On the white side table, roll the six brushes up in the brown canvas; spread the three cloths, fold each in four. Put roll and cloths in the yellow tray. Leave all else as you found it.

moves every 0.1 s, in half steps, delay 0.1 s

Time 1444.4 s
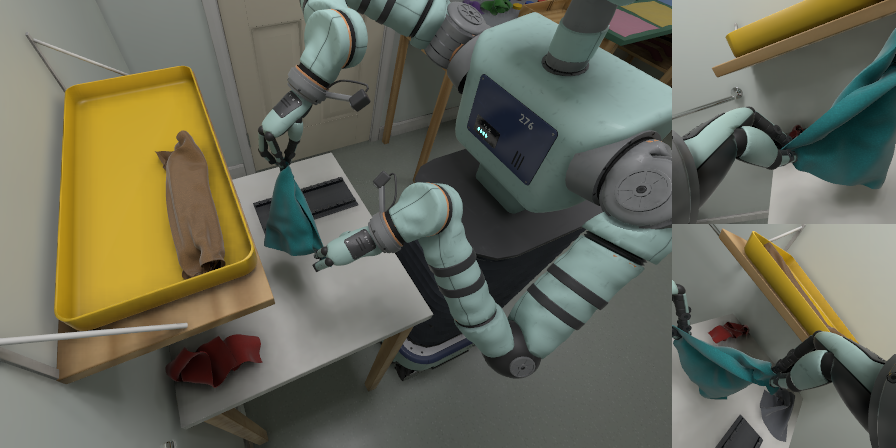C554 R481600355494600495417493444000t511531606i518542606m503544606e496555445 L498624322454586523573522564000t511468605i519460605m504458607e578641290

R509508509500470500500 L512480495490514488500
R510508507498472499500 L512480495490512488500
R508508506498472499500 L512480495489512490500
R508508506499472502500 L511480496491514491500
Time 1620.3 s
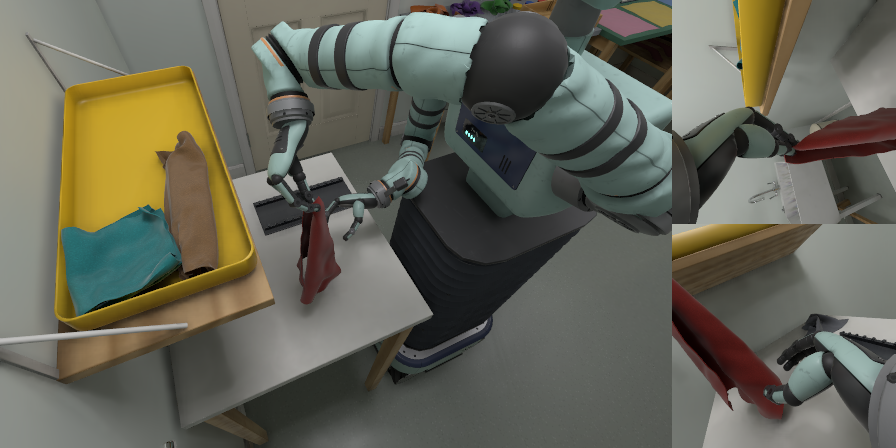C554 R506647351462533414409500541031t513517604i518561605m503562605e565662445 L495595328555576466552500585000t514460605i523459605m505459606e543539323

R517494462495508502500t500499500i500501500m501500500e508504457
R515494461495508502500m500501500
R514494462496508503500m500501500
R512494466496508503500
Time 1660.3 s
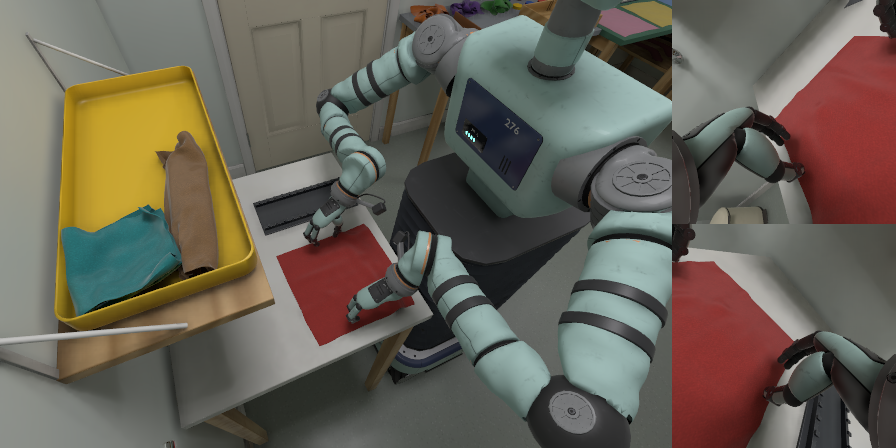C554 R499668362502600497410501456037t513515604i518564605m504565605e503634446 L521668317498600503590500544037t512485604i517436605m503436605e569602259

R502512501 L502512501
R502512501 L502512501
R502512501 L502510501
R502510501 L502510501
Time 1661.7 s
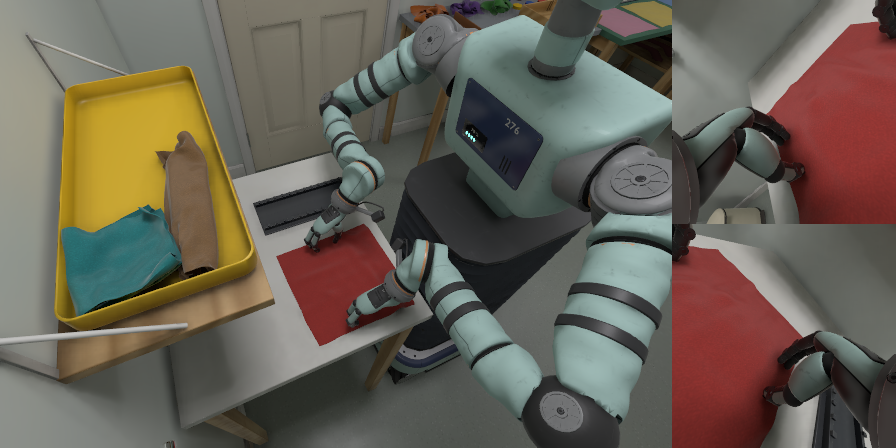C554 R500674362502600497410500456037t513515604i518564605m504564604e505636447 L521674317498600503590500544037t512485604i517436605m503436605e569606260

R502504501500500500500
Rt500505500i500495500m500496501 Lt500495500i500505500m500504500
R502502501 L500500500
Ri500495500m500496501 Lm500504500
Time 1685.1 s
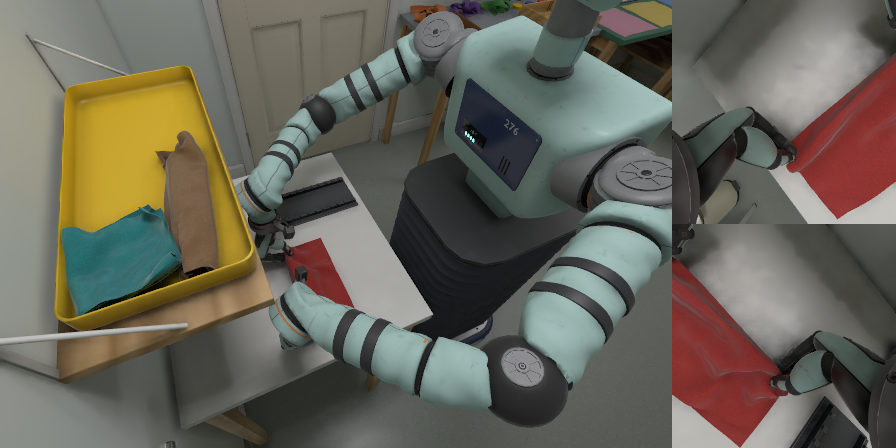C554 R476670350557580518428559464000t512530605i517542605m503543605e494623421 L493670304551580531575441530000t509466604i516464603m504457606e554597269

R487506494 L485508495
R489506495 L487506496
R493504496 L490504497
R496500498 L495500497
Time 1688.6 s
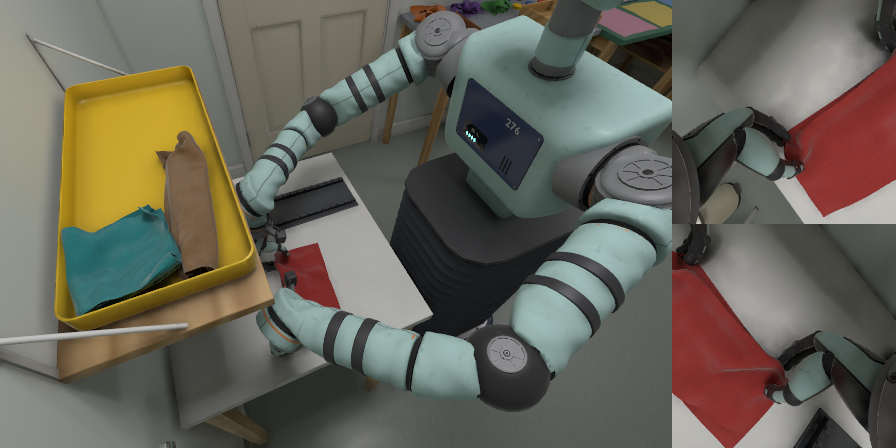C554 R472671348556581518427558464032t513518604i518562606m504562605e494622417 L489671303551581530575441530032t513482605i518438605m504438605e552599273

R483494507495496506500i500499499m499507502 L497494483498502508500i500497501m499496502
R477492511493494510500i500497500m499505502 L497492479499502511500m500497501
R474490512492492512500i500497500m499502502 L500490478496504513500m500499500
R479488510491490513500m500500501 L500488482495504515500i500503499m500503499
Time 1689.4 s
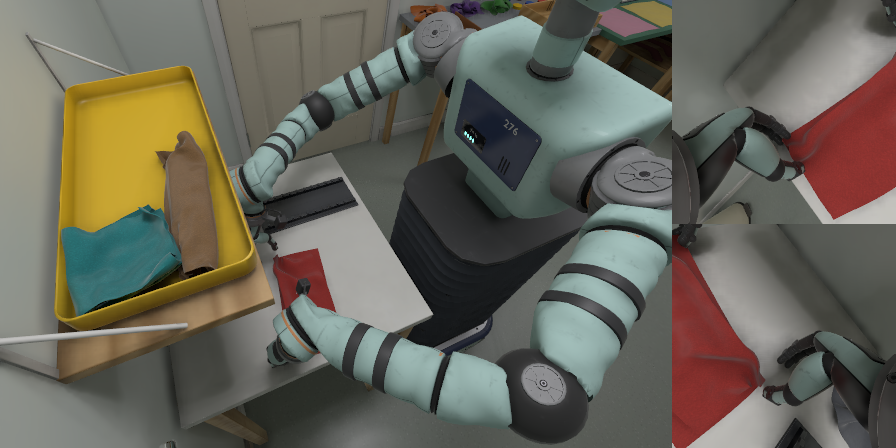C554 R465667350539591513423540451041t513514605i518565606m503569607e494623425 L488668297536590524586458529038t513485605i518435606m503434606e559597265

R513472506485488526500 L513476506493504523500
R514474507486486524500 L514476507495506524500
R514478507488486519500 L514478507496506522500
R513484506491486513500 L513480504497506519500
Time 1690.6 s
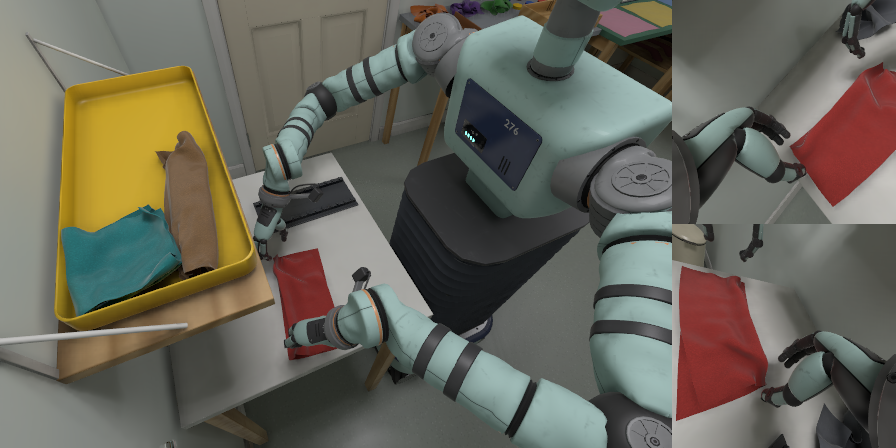C554 R472660350511599504444509418043t513512605i518567606m504568606e496626439 L495656299502598518599495515040t513487605i518434605m503434606e577594253

R521500484498468499500 L522486504505512507500
R522500482497466501500 L524486505505512507500
R524500483496466500500 L523486507504512509500
R522500482496466500500 L524488505504512509500
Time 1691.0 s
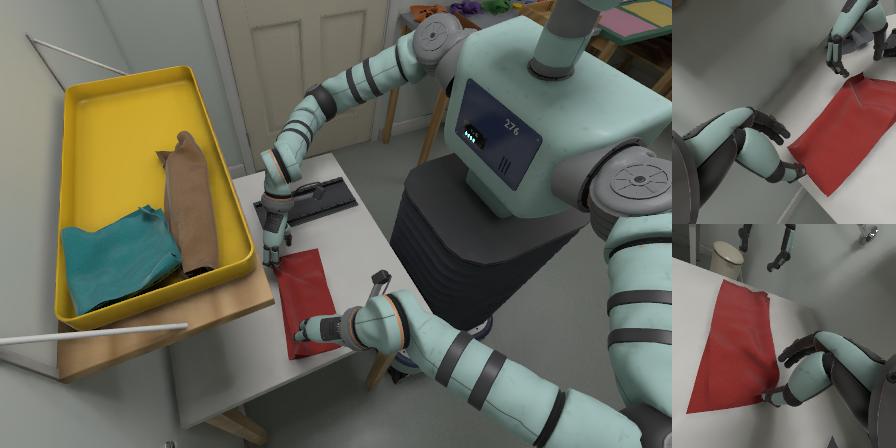C554 R476661346509599505466508406043t513512605i518567606m504568606e496626437 L500654300497598521600501506040t513487605i518434605m503434606e583593251

R523498480497466501500 L526490506505512507500
R524498479496466503500 L524488505505512507500
R524500479496466503500 L522488504505512507500
R523502480497468501500 L521490506505512507500
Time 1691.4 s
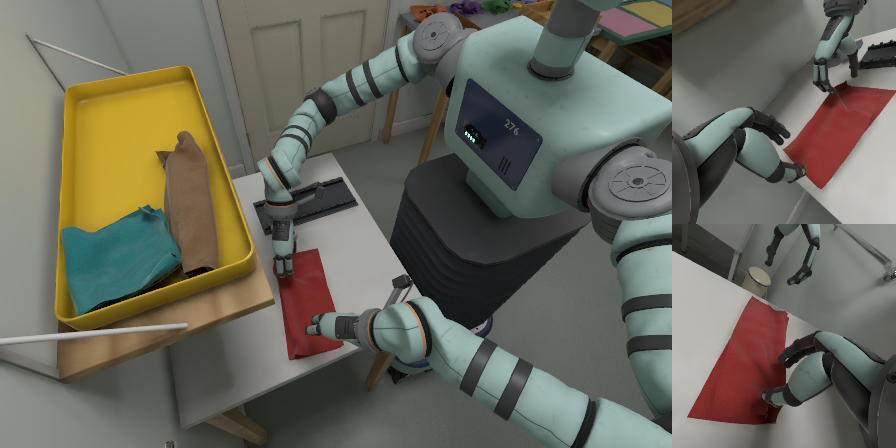C554 R481662342507600505492505400043t513512605i518567606m504568606e495626433 L505652301493597525600508497040t513487605i518434605m503434606e590592249

R522500482497470501500e505508471 L521490506504510506500
R521500481496470500500e507508472 L522490504504510504500
R521500481496472500500 L520492505504510504500
R520500483496476503500 L518494504504508504500
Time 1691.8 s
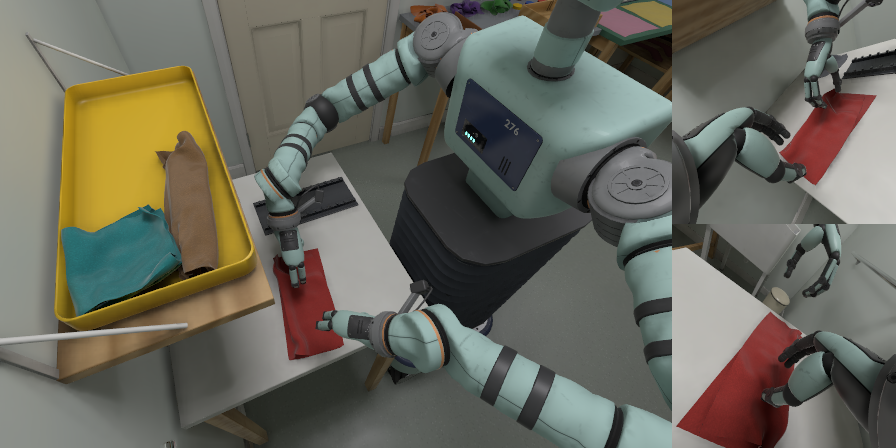C554 R486662337505600504517503401043t513512605i518567606m504568606e496627428 L509650302491595529599513489040t513487605i518434605m503434606e595590248

R516500486496478503500 L516494504503508504500
R515498487497480501500 L515494505503508504500
R512500490499482502500 L513494506504506502500
R511500492497486501500 L509496504502504501500
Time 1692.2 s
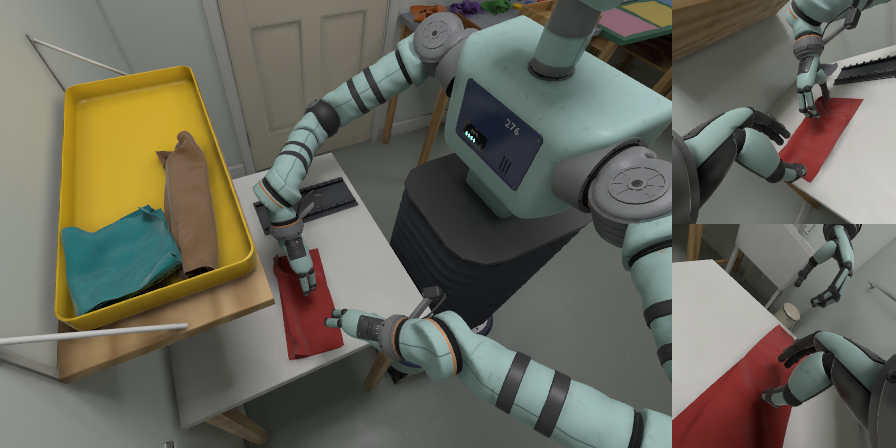C554 R489663333504600502534501406043t513512605i518567606m504568606e497627423 L512649303490594532597516483040t513487605i518434605m503434606e598588247

R506498496498492499500 L507496504
L504496504500502500500
hold
L501498503
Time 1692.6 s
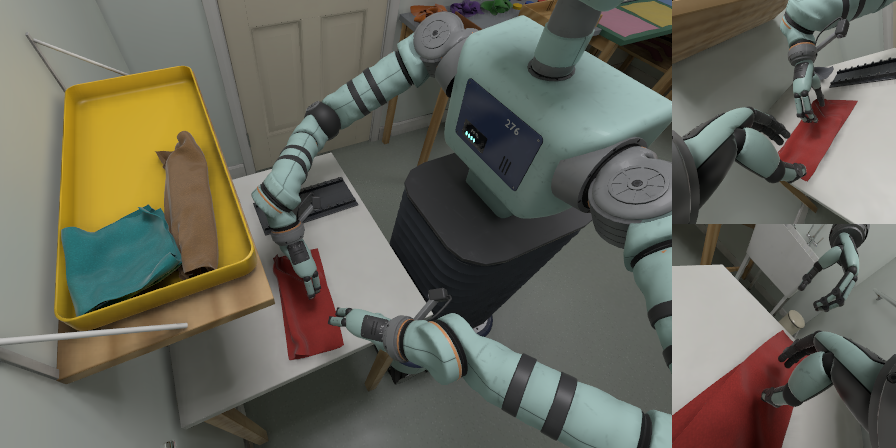C554 R491663331503600502541500409043t513512605i518567606m504568606e497627421 L514649303490594533597517481040t513487605i518434605m503434606e599587247

hold
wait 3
L500498504
hold
hold
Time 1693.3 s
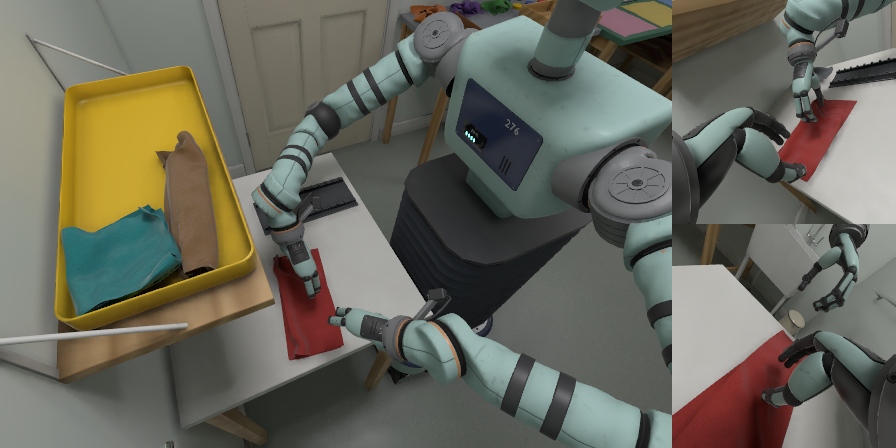C554 R491663331503600502540500409043t513512605i518567606m504568606e497627421 L514649303490594533597517481040t513487605i518434605m503434606e599587247

hold
R499502497499504502500t500497500i500503500m500502500
R496506491499510502500
R494510486499514502500
R493512483499516502500
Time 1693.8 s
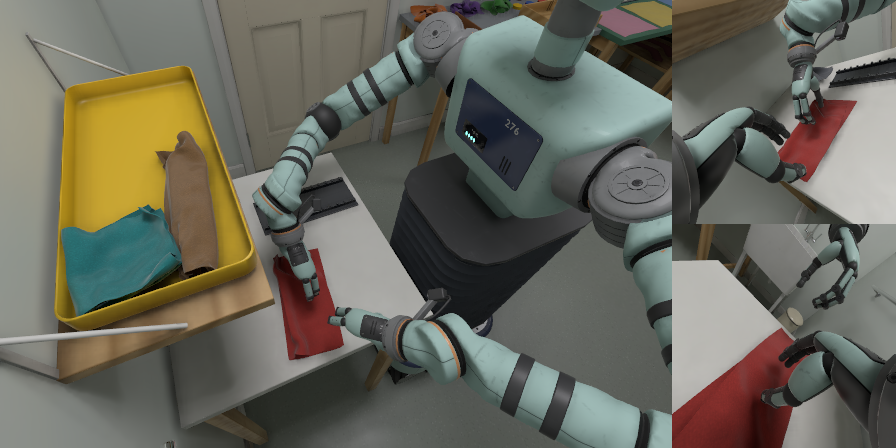C554 R490664330503600501537500407046t513510605i518569606m504569606e497627420 L514649303490594533597517481040t513487605i518434605m503434606e599587247

R494514486499514502500
R496514491499510502500
R500510496
R502510501
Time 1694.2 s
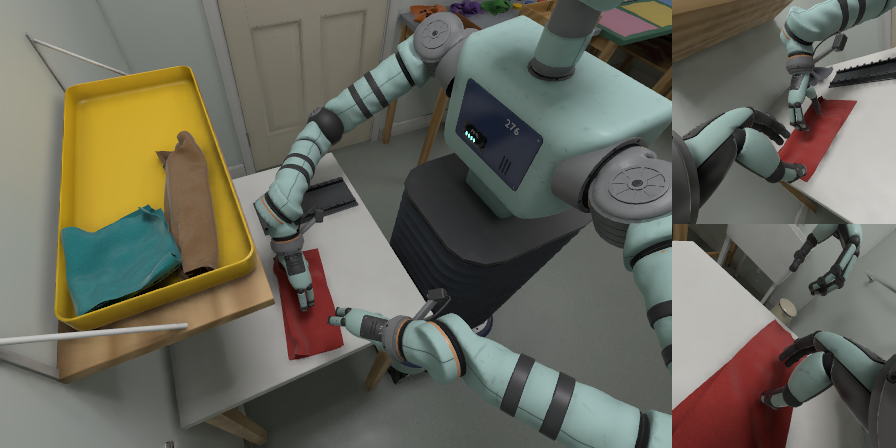C554 R488668327502600501528500404048t513509605i518570606m504570606e499629418 L514649303490594533597517481040t513487605i518434605m503434606e599587247

R501510503
R501510503
R501510503
R501508503
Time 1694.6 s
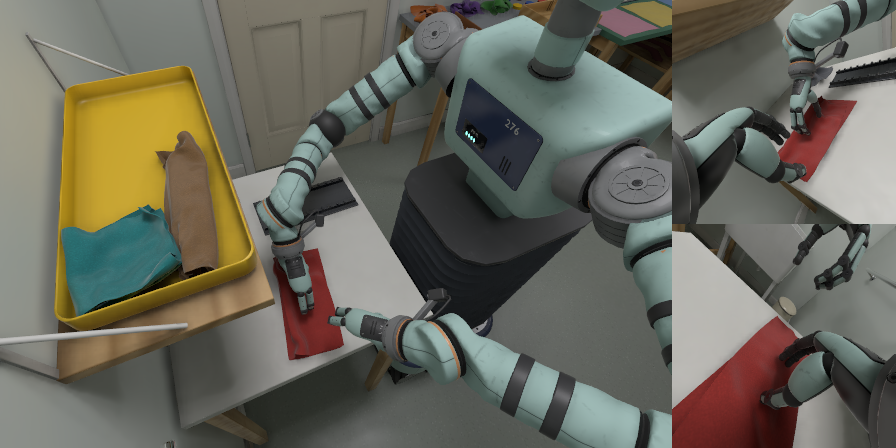C554 R488671326502600501527500404048t513509605i518570606m504570606e500630418 L514649303490594533597517481040t513487605i518434605m503434606e599587247

R502506501
hold
R501500503
hold
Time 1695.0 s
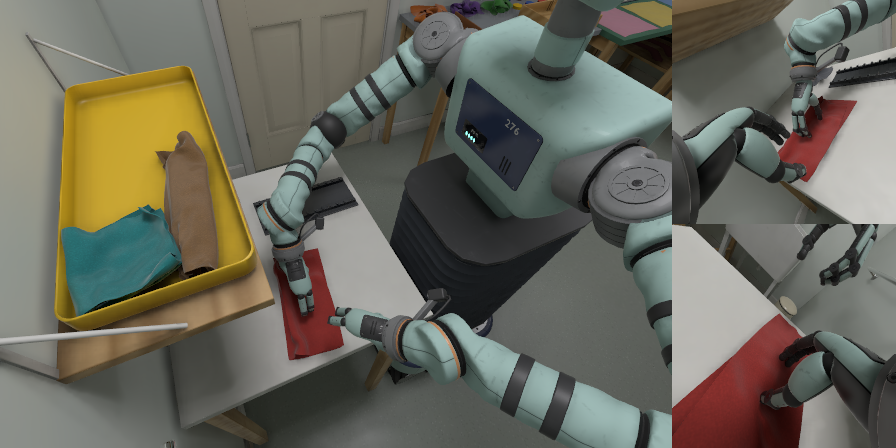C554 R488673326502600501527500404048t513509605i518570606m504570606e500631417 L514649303490594533597517481040t513487605i518434605m503434606e599587247

hold
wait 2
R503498504
R503502504
R501502503
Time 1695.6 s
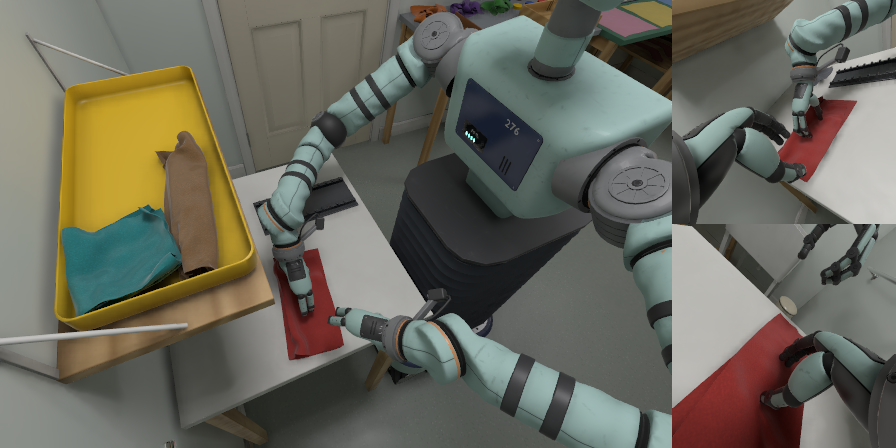C554 R488673327502600501527500404048t513509605i518570606m504570606e501631417 L514649303490594533597517481040t513487605i518434605m503434606e599587247

R501502503m500501500
L501496503
R501502503t500504500i500496500m500495500
hold
R501504503i500496500
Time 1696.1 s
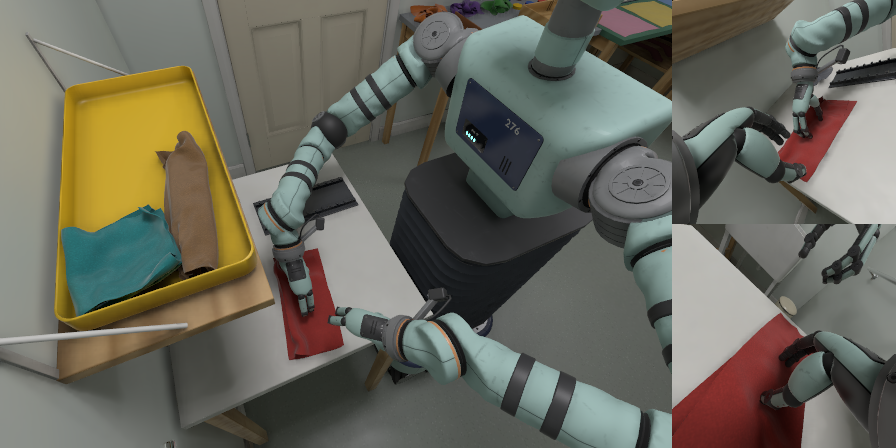C554 R488674326502600500527500404046t513510605i518569606m504568605e501631417 L514649303490594533597517481040t513487605i518434605m503434606e599587247

Rt500504500i500495500m500495500
R501502503i500495500m500495500
Rt500504500i500494500m500495500
Rt500505499i500494499m500495500
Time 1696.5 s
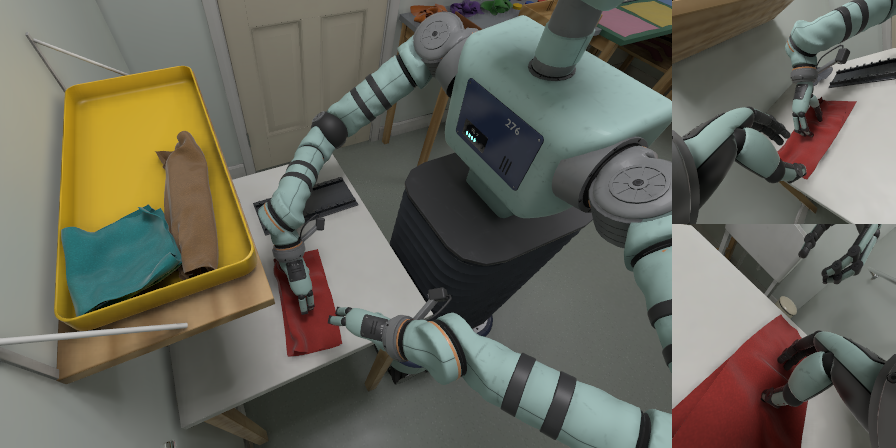C554 R488674326502600500527500404039t512512605i518564606m504563605e501631417 L514649303490594533597517481040t513487605i518434605m503434606e599587247

Ri500494499m500495500
R501504503t500505500i500494500m500495500
Rt500505500m500496500
R500502504i500496500m500496500
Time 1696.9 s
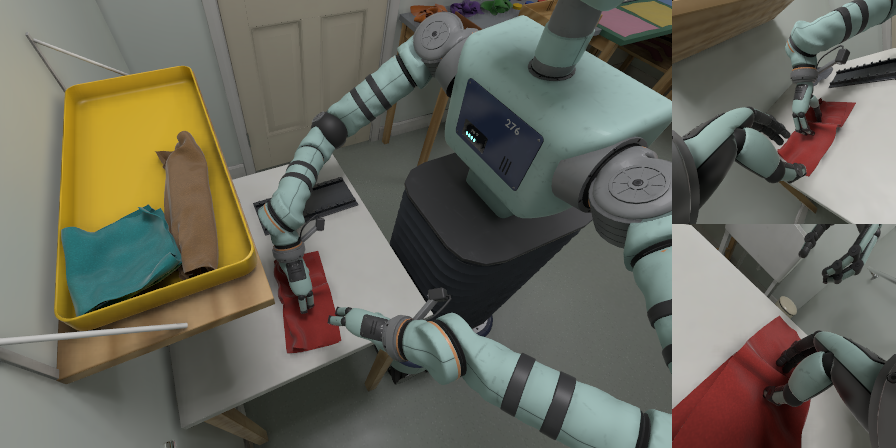C554 R488674326502600500527500404029t512515604i518558605m504557605e501631417 L514649303490594533597517481040t513487605i518434605m503434606e599587247

Rt500505500i500494500m500496500
Rt500505500m500496500
Rt500505500i500495500m500496500
Rt500506500i500494500m500496501
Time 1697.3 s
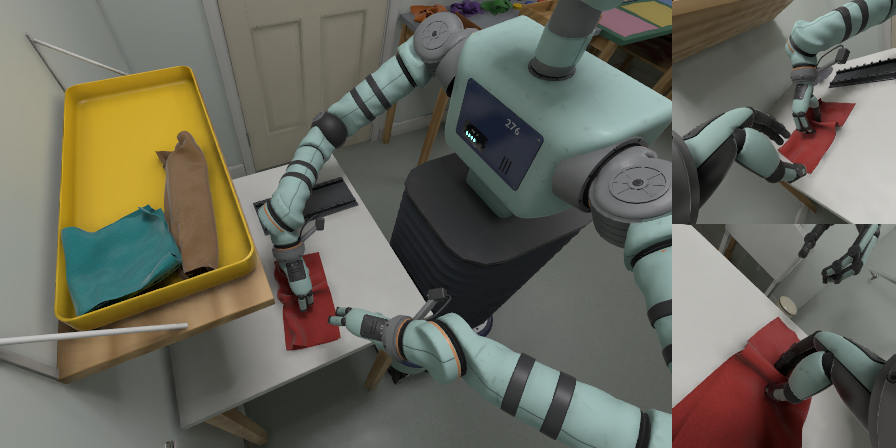C554 R488674326502600501527500404020t512520605i518552606m504552605e501631417 L514649303490594533597517481040t513487605i518434605m503434606e599587247

R501502503t500506500i500494500m500496501
Rt500506500i500494500m500495500
Rt500507500i500493500m500494500
Rt500507500i500493499m500495500
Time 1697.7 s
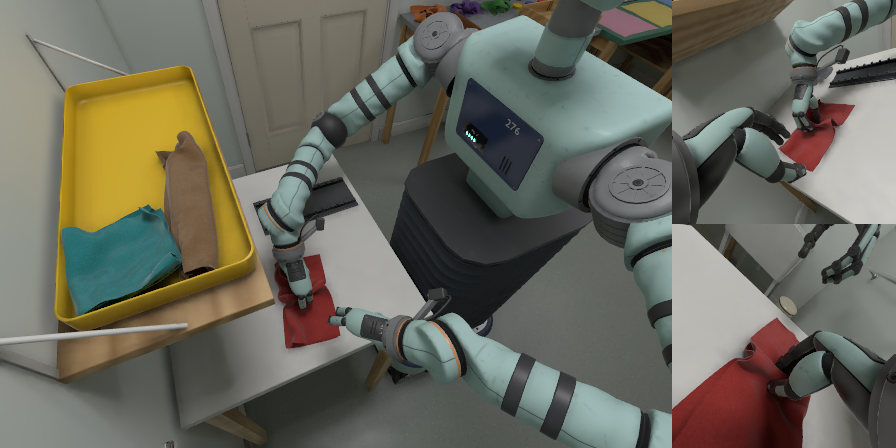C554 R488674326502600500527500404010t512525605i518547606m504547605e501631417 L514649303490594533597517481040t513487605i518434605m503434606e599587247

Rt501507500i500493499m500495500
Rt501508499i500494498m500495500
R501502503t501505499m500495499
R501502503t501513496i499493497m500496498
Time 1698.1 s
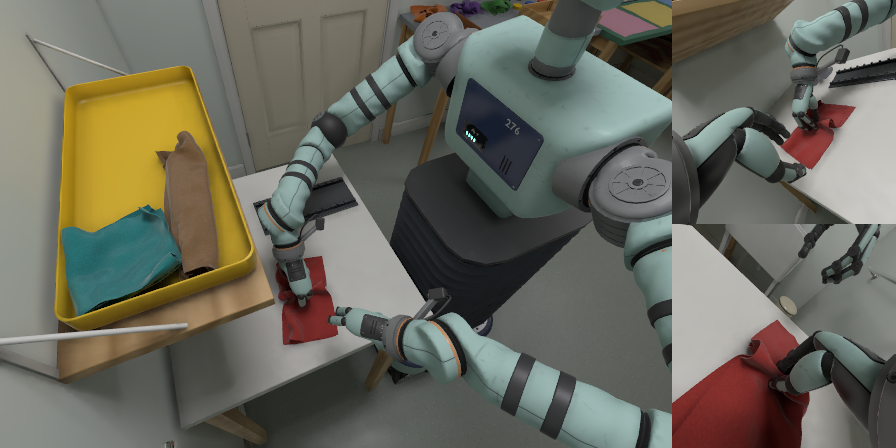C554 R488673326502600501527500404001t512528606i518541605m504542606e501631417 L514649303490594533597517481040t513487605i518434605m503434606e599587247

Rt502522492i498488494m500494496
Rt503528488i497485492m501492495
R501500503t503528489
Ri498485492
R501502503
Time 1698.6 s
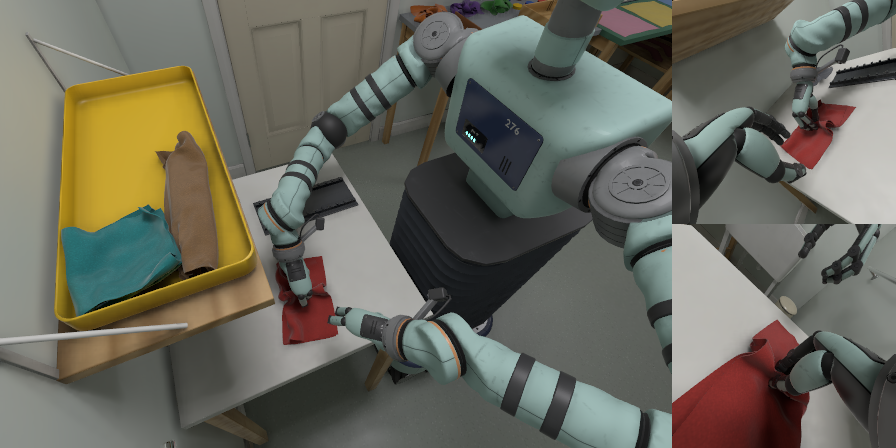C554 R488673326502600501527500404000t512529605i518541605m507542606e501631417 L514649303490594533597517481040t513487605i518434605m503434606e599587247

Ri497484492
hold
hold
hold
hold
hold
R501504503
hold
hold
R501502503
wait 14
R501496503
R503494504
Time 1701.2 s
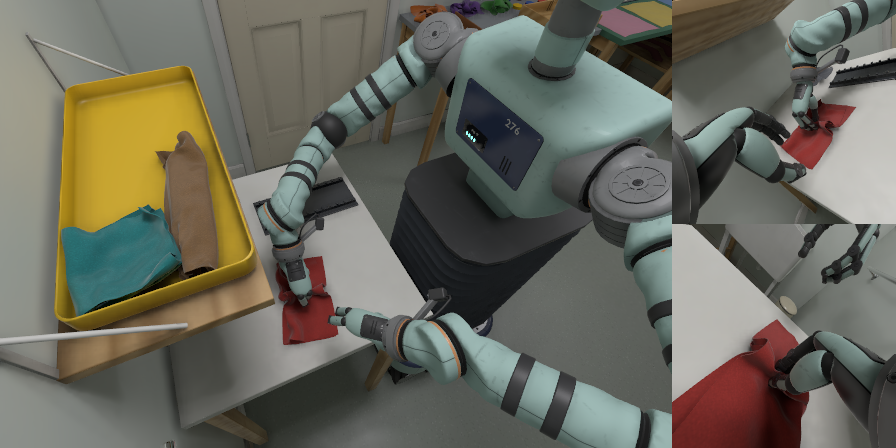C554 R488673326502600501527500404000t513529605i518541605m507542606e501631417 L514649303490594533597517481040t513487605i518434605m503434606e599587247

R505488503
R504480504
R504476504
R504474504
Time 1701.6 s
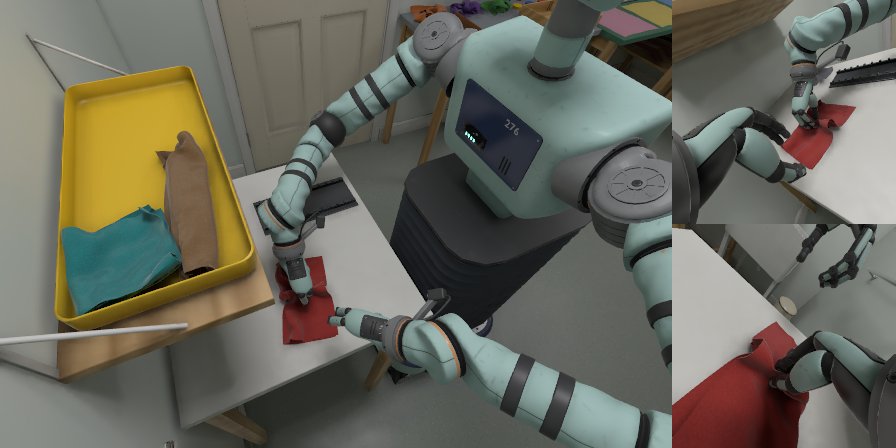C554 R489671327502600501527500404000t513529605i518541605m507542606e500630418 L514649303490594533597517481040t513487605i518434605m503434606e599587247

R504472506
R504472506
R505470507500502500500
R506466510498506499500
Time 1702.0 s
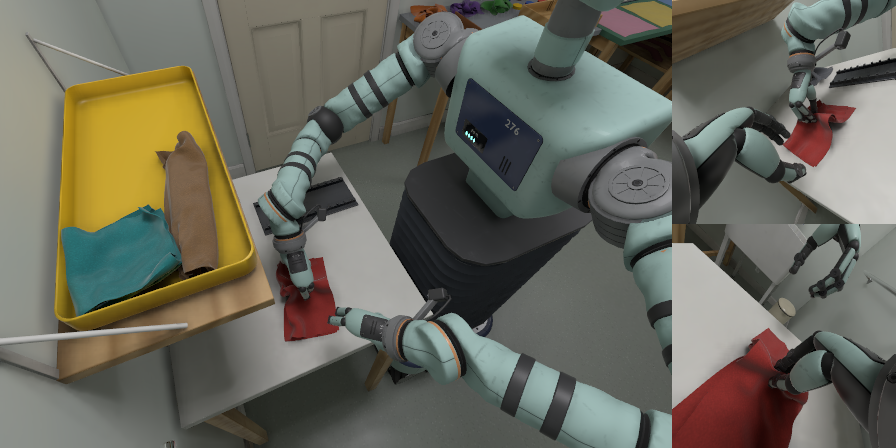C554 R489666327502600501527500404000t513529605i518541605m507542606e498628419 L514649303490594533597517481040t513487605i518434605m503434606e599587247

R506460514496508500500
R508456515496510500500
R508452520494514499500
R508450520494518499500
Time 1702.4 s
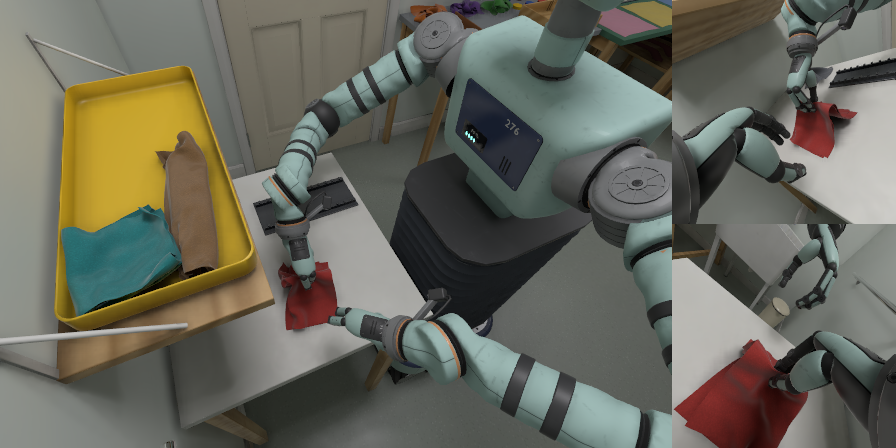C554 R491658330501600498521498402000t512529605i518541605m507542606e496626423 L514649303490594533597517481040t513487605i518434605m503434606e599587247

R510450521494518499500
R509450522492518498500
R509452522492520498500
R507454521494518499500
